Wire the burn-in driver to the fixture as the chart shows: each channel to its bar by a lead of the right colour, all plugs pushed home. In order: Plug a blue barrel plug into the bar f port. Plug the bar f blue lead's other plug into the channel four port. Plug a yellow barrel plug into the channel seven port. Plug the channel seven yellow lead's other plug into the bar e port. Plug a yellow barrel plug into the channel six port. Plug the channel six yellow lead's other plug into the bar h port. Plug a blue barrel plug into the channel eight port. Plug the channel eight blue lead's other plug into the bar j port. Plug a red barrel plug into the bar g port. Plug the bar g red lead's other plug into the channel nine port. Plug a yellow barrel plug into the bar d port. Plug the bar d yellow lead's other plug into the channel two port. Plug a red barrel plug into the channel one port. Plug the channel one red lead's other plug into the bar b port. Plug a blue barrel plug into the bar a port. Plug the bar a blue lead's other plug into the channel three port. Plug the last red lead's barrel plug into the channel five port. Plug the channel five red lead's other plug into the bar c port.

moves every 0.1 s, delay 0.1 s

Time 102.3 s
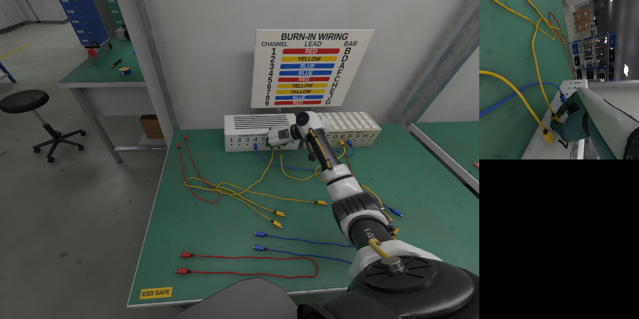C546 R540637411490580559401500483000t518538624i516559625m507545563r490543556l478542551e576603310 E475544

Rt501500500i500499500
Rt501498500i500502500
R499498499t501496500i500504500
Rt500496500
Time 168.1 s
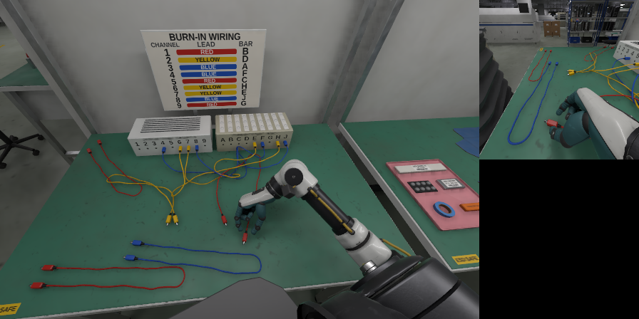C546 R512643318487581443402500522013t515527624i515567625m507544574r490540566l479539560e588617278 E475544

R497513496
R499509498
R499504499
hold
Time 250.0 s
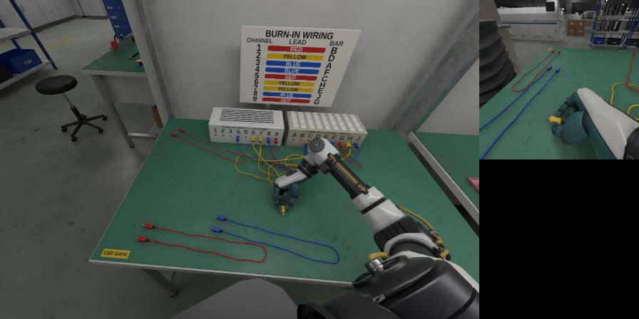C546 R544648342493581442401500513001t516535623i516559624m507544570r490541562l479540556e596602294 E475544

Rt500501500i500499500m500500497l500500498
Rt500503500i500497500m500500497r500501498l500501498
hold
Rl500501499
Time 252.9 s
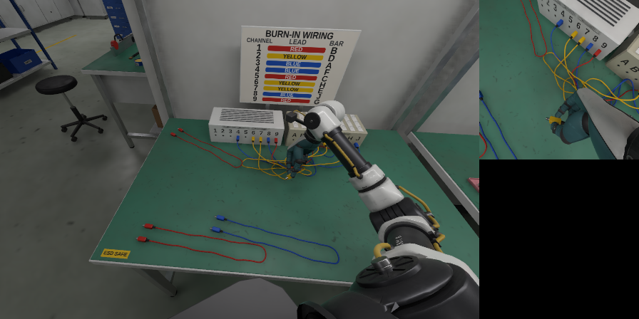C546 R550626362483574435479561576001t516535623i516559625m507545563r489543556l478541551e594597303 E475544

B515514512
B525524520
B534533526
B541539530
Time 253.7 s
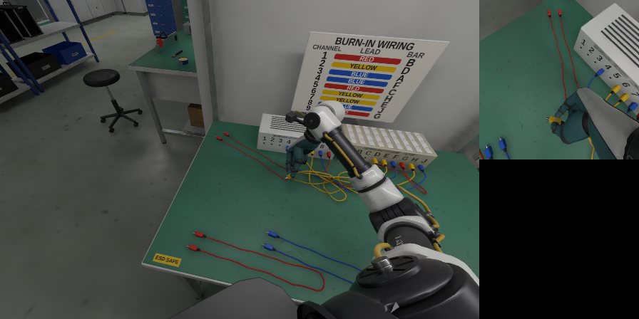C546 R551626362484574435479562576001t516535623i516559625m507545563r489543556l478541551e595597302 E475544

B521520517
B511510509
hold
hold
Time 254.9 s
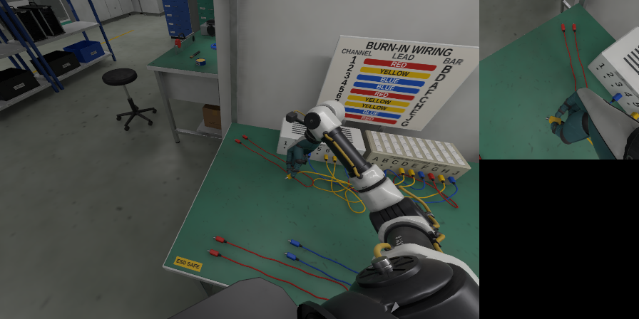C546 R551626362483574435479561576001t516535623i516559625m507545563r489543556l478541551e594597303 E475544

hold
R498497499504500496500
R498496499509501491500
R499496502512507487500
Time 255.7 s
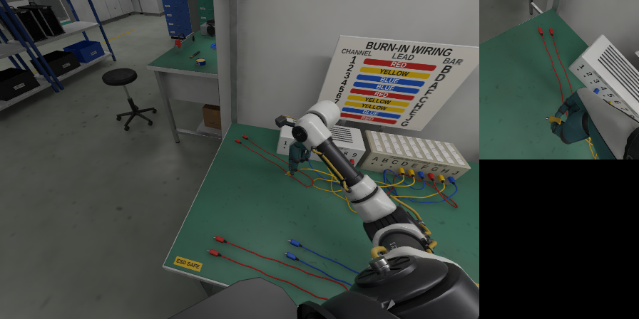C546 R552625367488591460514542590001t516535624i516558625m507545563r489543556l478541551e590604299 E475544

R504497514516533494500t502520492i504480491
R505497513515533496500t502522491i504478490
R506498513515533498500
R506498513515534499500t504522491i500477489
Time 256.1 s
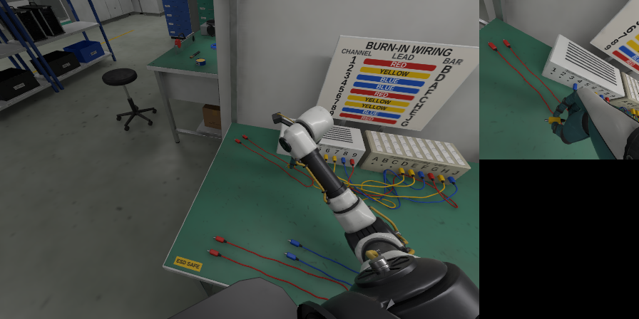C546 R554625374481597486555522580000t514536623i519558625m507545563r489543556l478541551e581612297 E475544

R506499512515534500500
R505499511514533501500
R505499511514533501500t506523491i504478490
R505500512515534501500
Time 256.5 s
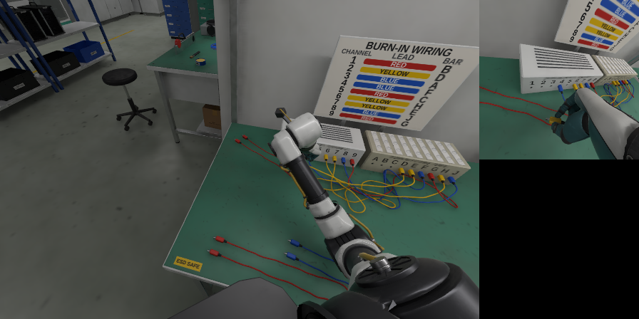C546 R556625380480597515586510550001t515536624i516557624m507545563r489543556l478541551e569618296 E475544

R504502511515533500500
R502504512516533500500
R501506513517532499500
R500510516517531497500
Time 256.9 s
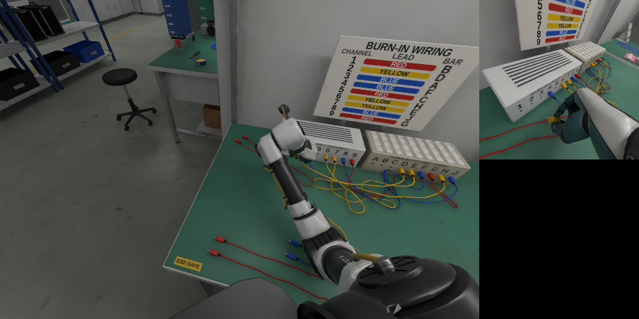C546 R558627386492591542599504509000t516536624i518558625m507545563r489543556l478541551e556621296 E475544

R500515518516529496500t503520493i501480491
R500519519513522496500t504518493i501482492
R502520518509514496500t503516495i501484494
R503518514t502509497i501491497
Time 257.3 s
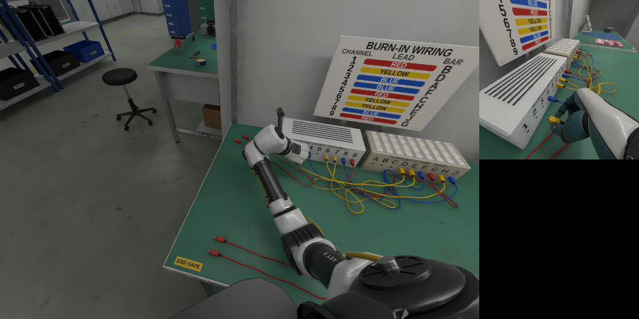C546 R560634394512582556598500479001t517535624i516558624m507545563r489543556l478541551e545621299 E475544

R503513509502503499500t502511497i502490497
R501505504
R500500500t501509497i501490496
Ri501490496
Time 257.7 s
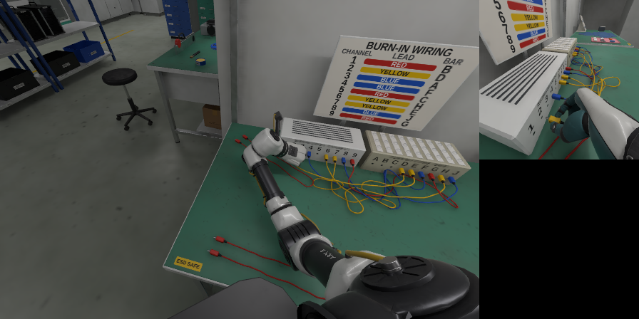C546 R560638397514581557597500476001t517535624i516559625m507545563r489543556l478541551e544620300 E475544

hold
hold
hold
hold
hold
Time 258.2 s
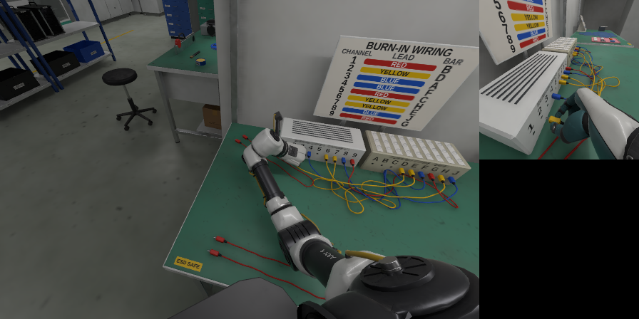C546 R560638397514581557597500476002t517535624i516558624m507545563r489543556l478541551e544620300 E475544

hold
hold
hold
hold
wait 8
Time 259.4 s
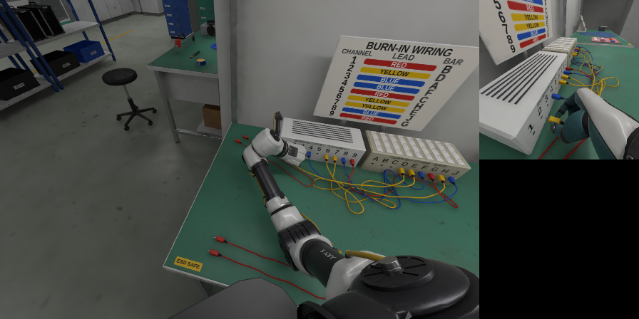C546 R560638397514581557597500476002t517535624i516558624m507545563r489543556l478541551e544620300 E475544

Rt500510497
hold
hold
hold
hold
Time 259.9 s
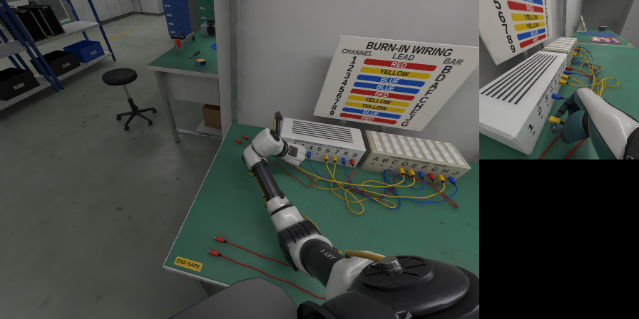C546 R560638397514581557597500476002t516535624i516558624m507545563r489543556l478541551e544620300 E475544

hold
hold
hold
hold
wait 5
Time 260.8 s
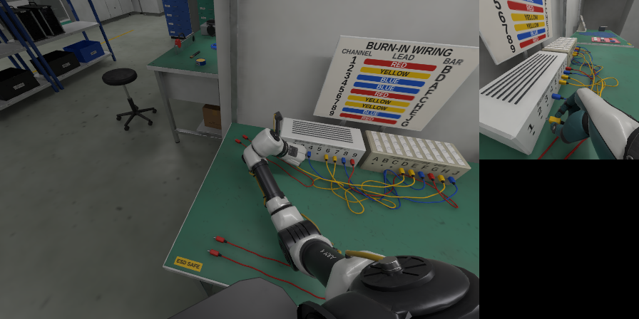C546 R560638397514581557597500476002t516535624i516558624m507545563r489543556l478541551e544620300 E475544

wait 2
R500499501500499500500
R500500503500498501500
R501499504500498500500
R501498504500499500500
R501498503
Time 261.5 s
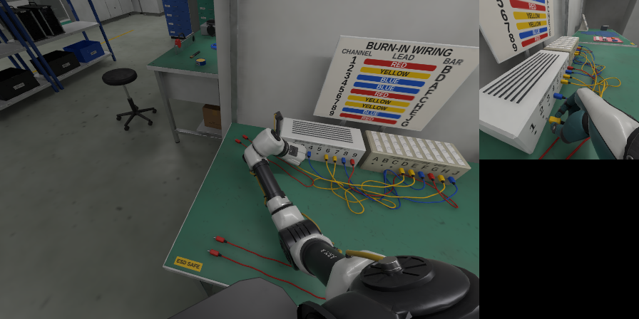C546 R561638398513581557598500478002t516535624i516558624m507545563r489543556l478541551e545620301 E475544

R500498503
R500498502
R500497502
R501497502
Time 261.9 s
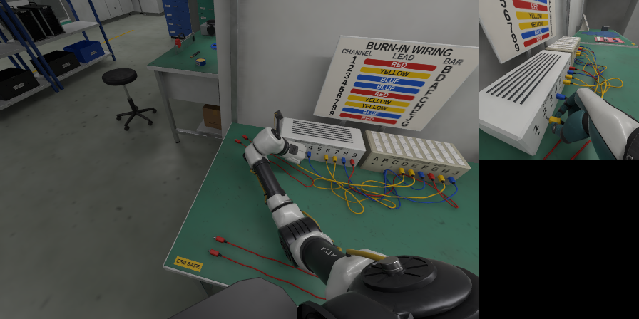C546 R561638400513581557598500478002t516535624i516558624m507545563r489543556l478541551e545619302 E475544

R500497503t500511496i502489496
Rt500513496i502486495
Rt502516495i503484494
Rt502518494i503481493
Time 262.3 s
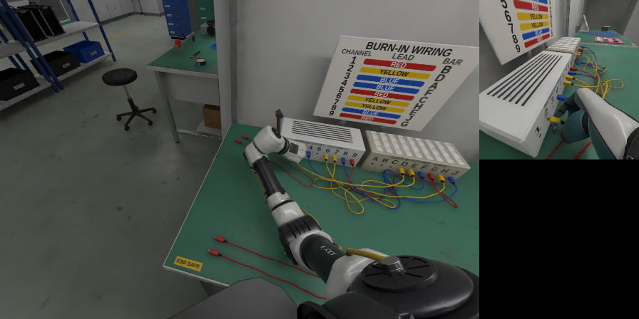C546 R561638401513581557598500478001t515536624i516558625m507545563r489543556l478541551e545618303 E475544

Rt503520492i504479491
Rt503522491i504477489
R499499501500501500500t504529486i506470484
R499499503500504500500t505531485i506468482
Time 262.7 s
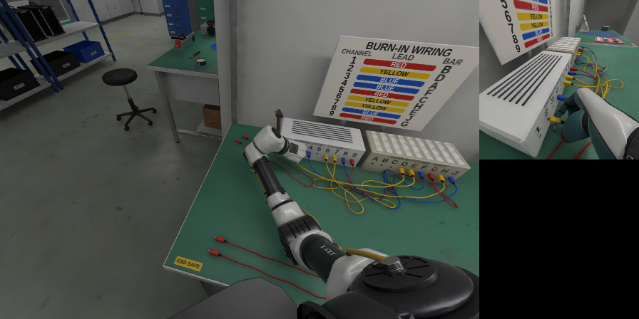C546 R561638401513581557598500478000t515537624i518558625m507545563r489543556l478541551e545618303 E475544

R497498505500506500500
R497499505500506500500
R498499506501505500500
R500499506501503500500
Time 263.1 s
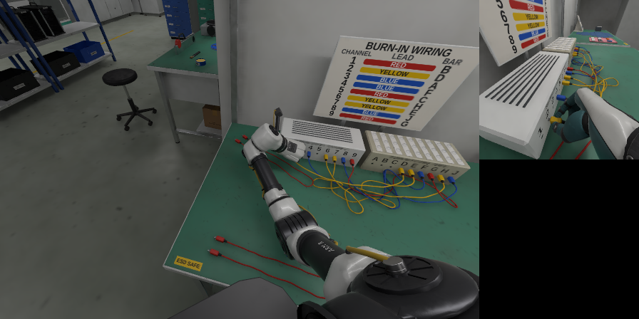C546 R561638402518581556595500470000t514537623i516558624m507545563r489543556l478541551e542616307 E475544

R500499506
R500499506
R500499505t508531484
hold
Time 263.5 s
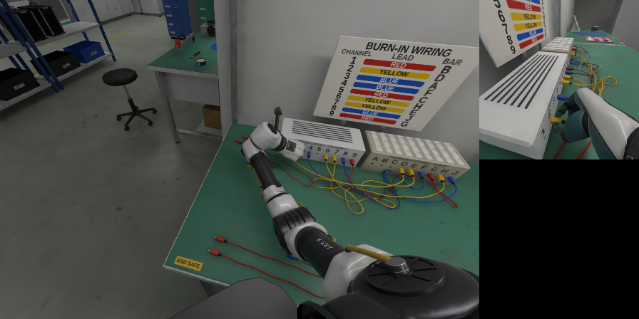C546 R561638403518581555595500469000t513537623i516558624m507545563r489543556l478541551e541615308 E475544

R500499503501498500500
R500499500501495500500
R500499498500493500500
R500499497500492500500
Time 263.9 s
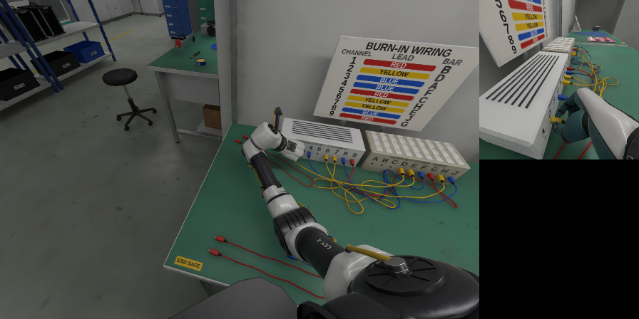C546 R561638403516581556596500472000t515537623i516558624m507545563r489543556l478541551e543617306 E475544

R500498498500494500500
R499498498
Rt504525489i505475488
Rt503517494i503482493m500501499r500501499l500501499
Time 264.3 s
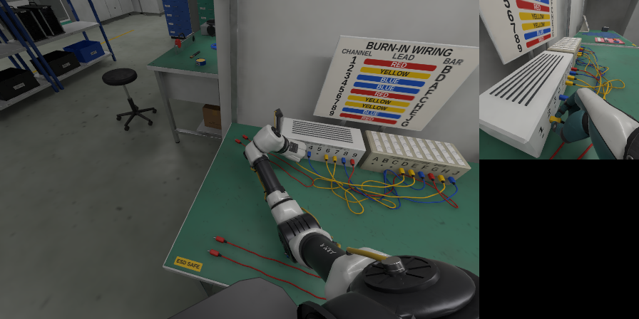C546 R561638402513581557598500478000t516537624i516558624m507545563r489543556l478541551e544618303 E475544

Rt503513496i503486495
hold
Rt502514495l501500501
Rt500507498i500492498
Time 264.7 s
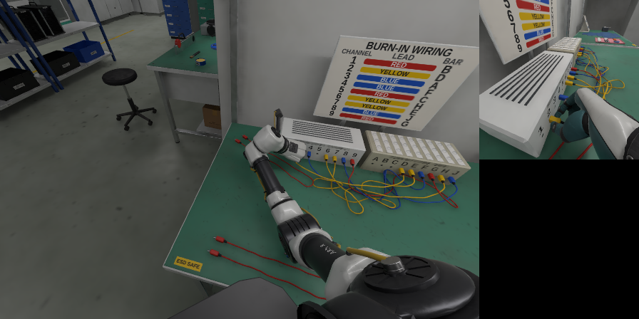C546 R561638402513581557598500478001t517536624i517559625m507546562r490544555l478542550e544618303 E475544

Rt499500500i499500500l499500500
Rt500498500i499502500l500500499
Rt500496500i499504500
hold
R500498499t500496500m500500501r500500501l500500501
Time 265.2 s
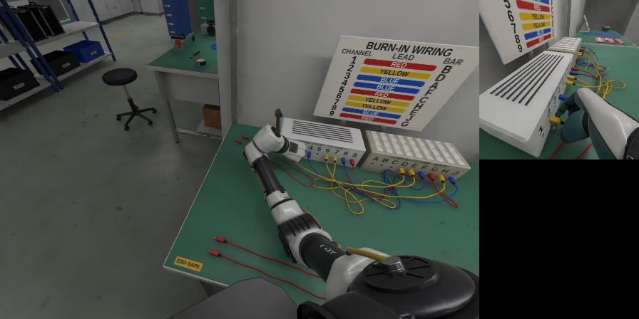C546 R561638402513581557598500479006t517533624i516562625m507546562r490544555l477542550e544618303 E475544

Rt499497500m500501503r500499502l500499503
Rm500499504r500499505l501498506
Rm499498505r500497507l501498506
Rt499500500m499498508r500499504l501499503
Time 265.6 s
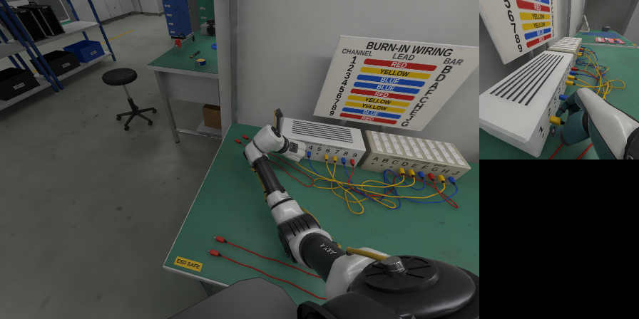C546 R561638402513581557598500479010t516530624i515564625m507545565r490542559l478541554e544618303 E475544

R500498498r500500502l501498503
Rm500501504r500500502l501499503
Rm500500502
Rm500500502r500500502
